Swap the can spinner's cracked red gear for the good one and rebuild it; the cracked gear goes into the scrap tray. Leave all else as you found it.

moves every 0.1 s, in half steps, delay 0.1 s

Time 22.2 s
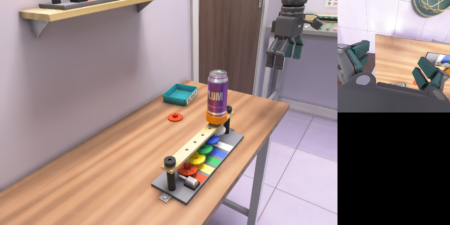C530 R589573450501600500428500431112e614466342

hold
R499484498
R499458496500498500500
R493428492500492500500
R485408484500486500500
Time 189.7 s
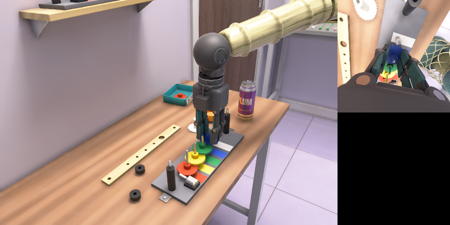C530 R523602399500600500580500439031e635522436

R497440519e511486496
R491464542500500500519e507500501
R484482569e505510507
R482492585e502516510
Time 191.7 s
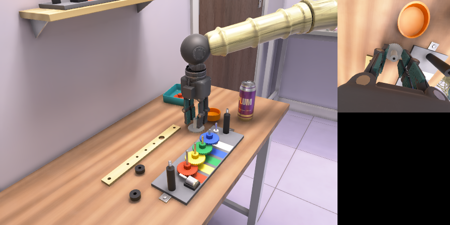C530 R516611430500600500580500439034e634534442

hold
hold
R499498498500500500466
hold
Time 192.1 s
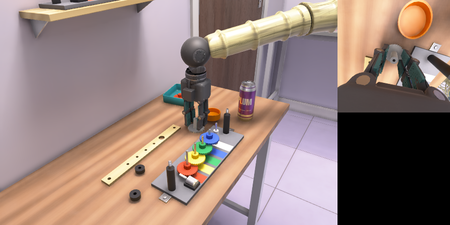C530 R516612431500600500580500439030e634535442

hold
hold
hold
hold
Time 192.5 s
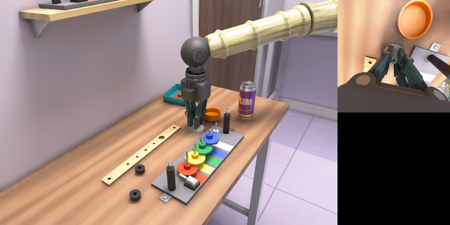C530 R516612431500600500580500439012e634535442

R500488500
R501472497
R502446495
R501424493e508472488
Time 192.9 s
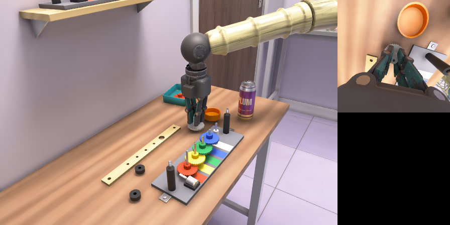C530 R516606430500600500580500439012e635532441

R507412486e512468487
R514414475e515464483
R523428454e519464484
R531446436e525468488
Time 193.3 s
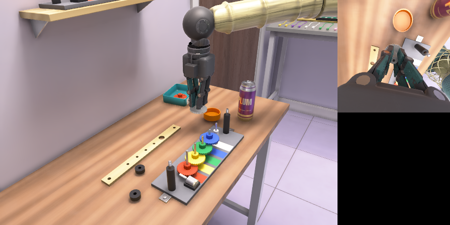C530 R519588424500600500580500439012e639524438

R537474425e527474491
R540498422e524482495
R533516433e516492498
R522524452e509500501
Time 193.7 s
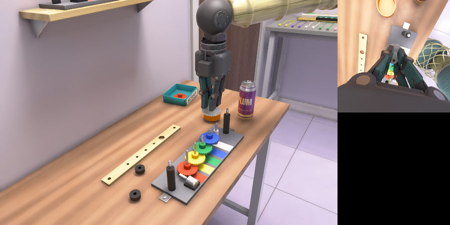C530 R527586409500600501579501439012e644520437

R512524476
R503516492
R500508500
hold
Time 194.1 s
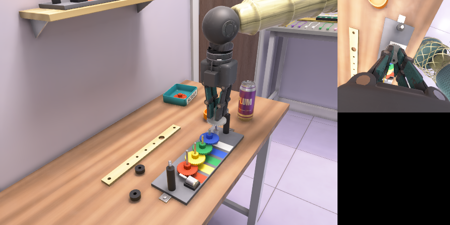C530 R529589406500600500579500439012e644520437

hold
hold
R499506498
R497512499
R498514501
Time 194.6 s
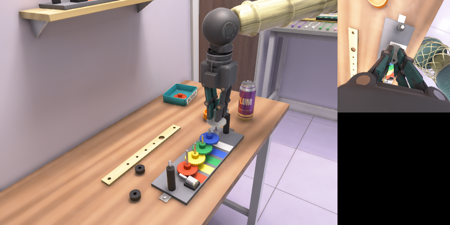C530 R528591406500600500580500439012e644521437

R500512500
hold
hold
hold
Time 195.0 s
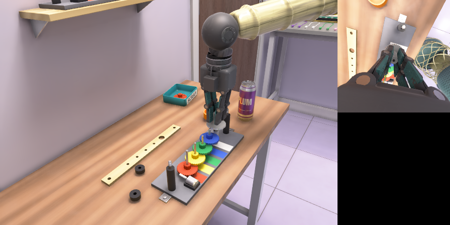C530 R528592406500600500579500439012e644521437

R499500498
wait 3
R499500496
hold
hold
R499514498
R499526498
R499526496e497514508
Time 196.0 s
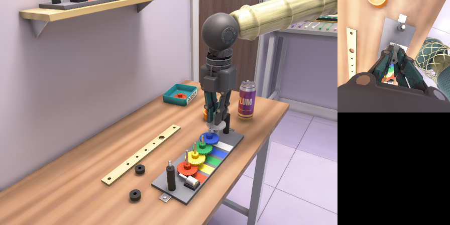C530 R529594406500600500580500439012e644522438

R499516496e497514508
R499508496e499506503
Re500500500
hold
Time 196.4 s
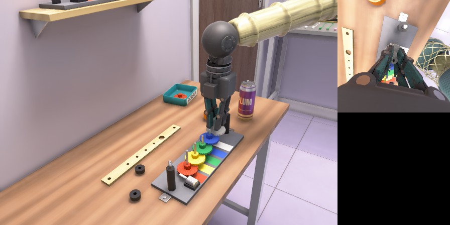C530 R528597406500600500579500439012e643523438

hold
R499502496500500500522
hold
hold
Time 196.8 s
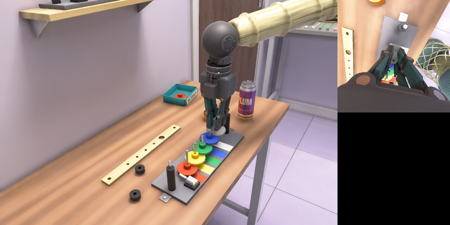C530 R528598406500600500580500439026e643523438

hold
hold
hold
hold
hold
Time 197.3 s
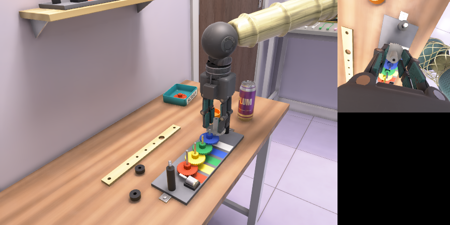C530 R528598406500600500580500439034e643523438

R501498502
hold
hold
hold
R500472500
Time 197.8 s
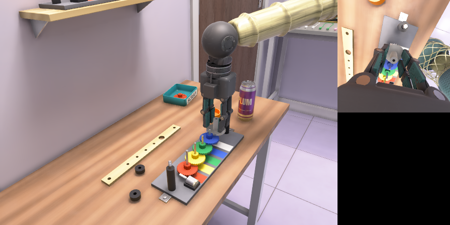C530 R528597406500600500579500439034e643523438

R497446499e504482490
R477448496e485484489
R453468495500500500519e458490487
R424484494e430492481
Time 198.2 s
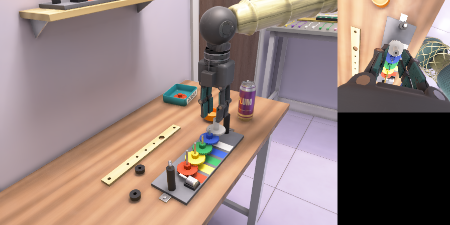C530 R523588406500600500579500439036e640520436

R406490492e412496475
R399494491e405502471
R398500491e405508471
R398506491e406512469
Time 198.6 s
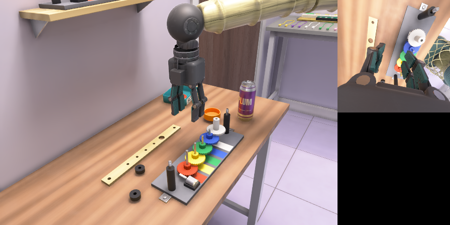C530 R503586404500600500579499439053e620520430

R399516491e408518468
R405532493e413526470
R413550494e419534474
R433570494e436540485
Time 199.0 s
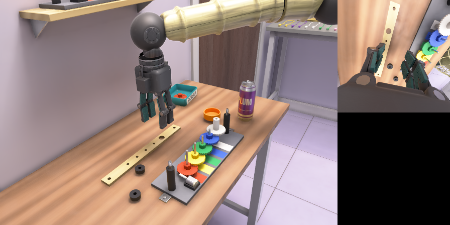C530 R482593402501600500579499439053e600526423

R455580496e454540493
R476570499e475534501
R491550499
R498524501
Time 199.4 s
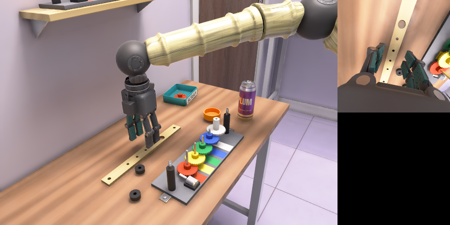C530 R476607402500600500579500439053e593533423

hold
hold
R502520499500500500497
R502538499
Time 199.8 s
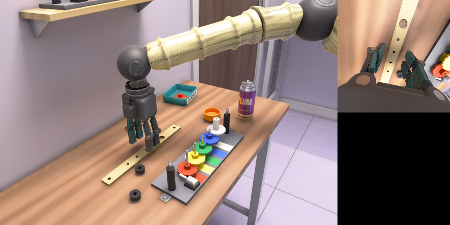C530 R476609402500600500579500439050e593534423

R500540500
R500526500
R500512500
hold
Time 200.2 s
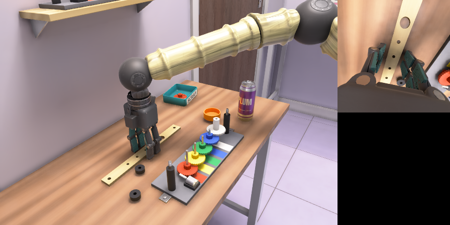C530 R476616402500600500580500439050e592536424

hold
R499498498500500500460
R499498498500500500460
R500498500500500500460
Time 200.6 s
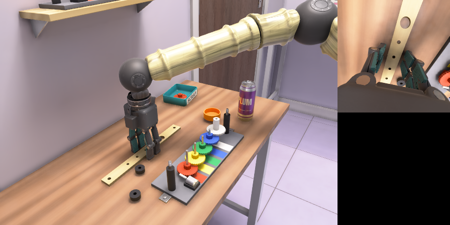C530 R476616402500600500580500439034e592536424

R500500500500500500466
Re501506504
hold
hold
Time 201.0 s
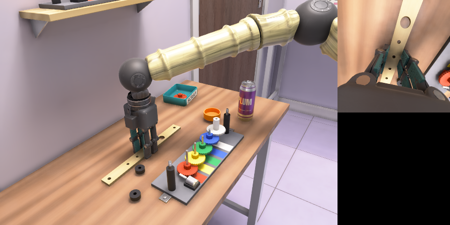C530 R476616402500600500579500439030e592536424

hold
R500488500
R502472499
R504442499
R509418496e516464491
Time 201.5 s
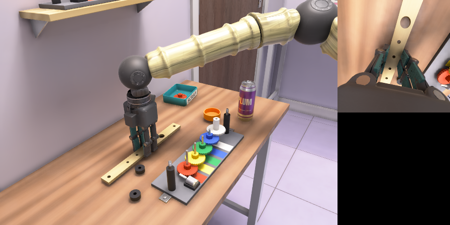C530 R476612402500600500580500439030e593533423

R521404494e526460496
R535408490e538456498
R556420484e552454505
R574438479e565458513
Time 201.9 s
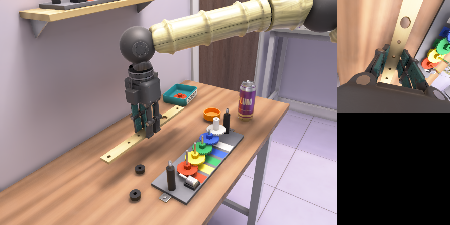C530 R482592400500600500579500439030e602524423

R588462478e577466521
R597484474e581476526
R599498473e581482526
R597506474e578486523
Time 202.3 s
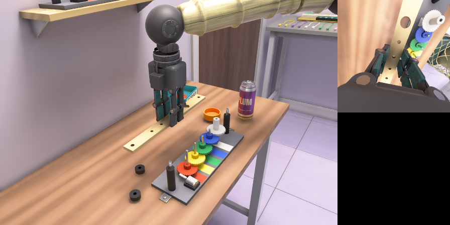C530 R501585395499600500579501439030e619517428

R582518478e562496520
R558524483e543502515
R530524490e519506510
R509518496
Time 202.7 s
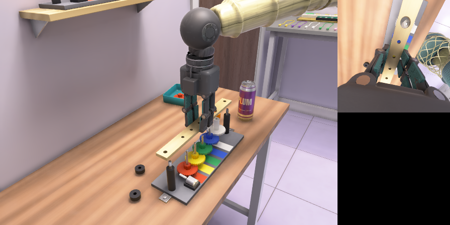C530 R516588391500600500580500439030e630517431

hold
hold
hold
R499506498
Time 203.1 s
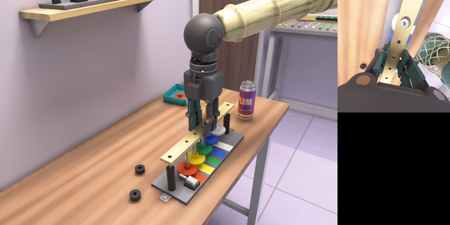C530 R517590391500600500579500439030e629517432

R499512498
R499514498
R500510500
R500506500
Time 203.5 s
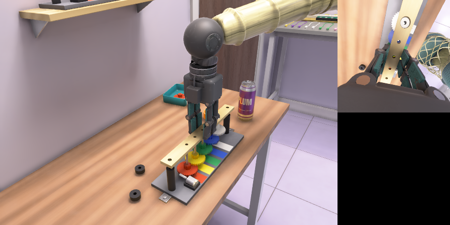C530 R517593391500600500579500439030e629518432

hold
hold
hold
R499506498
R499514498
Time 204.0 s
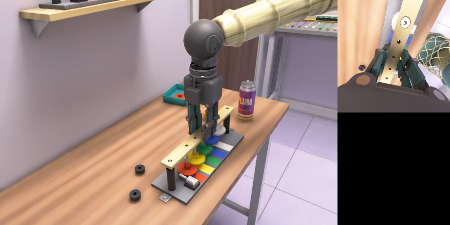C530 R517593391500600500579500439030e629518432

R500518500
R500514500
R500508500
hold
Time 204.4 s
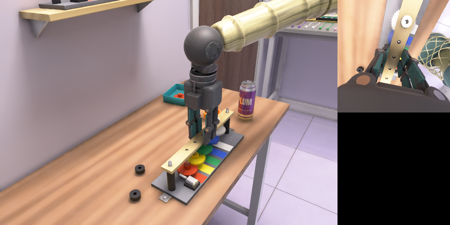C530 R517596391500600500579500439030e628519432

hold
R500502500500500500519
hold
hold
hold
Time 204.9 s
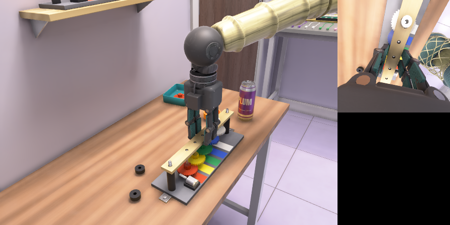C530 R517597391500600500580500439050e628519432

hold
hold
R500484500e503500501
R497470497500498500500e501494497
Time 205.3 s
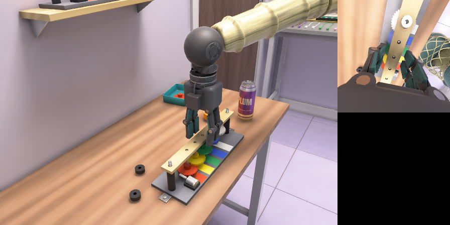C530 R517595391500600500580500439050e629519432

R481468486500488500500e483492490
R462472470502474499496e459496484
R440482453502460499500e434506479
R425490442500450500500e416512473
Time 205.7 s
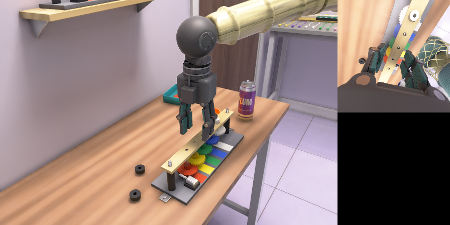C530 R509589385500600500589500455046e620518429

R417498438500444500500e410518469
R417500436500442500500e409522465
R417502436501444502500e410524463
R417504438501444502500e414526461
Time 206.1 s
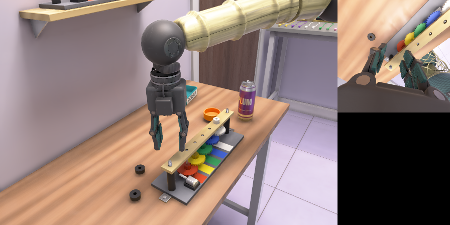C530 R491589372500600500600500496046e600523422

R422516440500446500500e415532461
R426532443498450501500e421538463
R442558456499460503500e436544474
R460574471501472502500e454546486
